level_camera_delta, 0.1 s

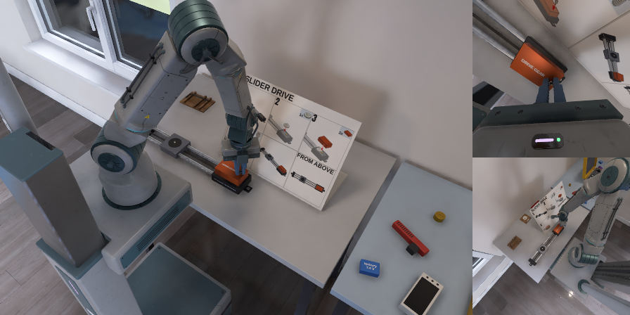R 17 886 795, 0 100 0, 99 0 15, 9. Base. Camera 960, 0 72 69, 100 0 0

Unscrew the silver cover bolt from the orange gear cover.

R500497500500443500491 B500500500
